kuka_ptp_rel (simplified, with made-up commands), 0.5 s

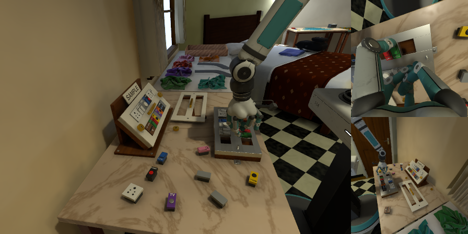R joints 3 18 133 -6 36 -18, 402 -32 873, -14 -6 -99, 93 35 -15, 44, tips 0 -59 147, -20 7 90, 9 13 147, -9 13 147, 14 4 117. Torso joints 669. Base. Camera 541 583 1294, 17 -84 -51, -99 -17 -5

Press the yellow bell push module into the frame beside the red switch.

PTP_REL {A1 -20.79, A2 2.10, A3 1.59, A4 2.79, A5 -9.82, A6 -19.18}
GRIP(44.5)
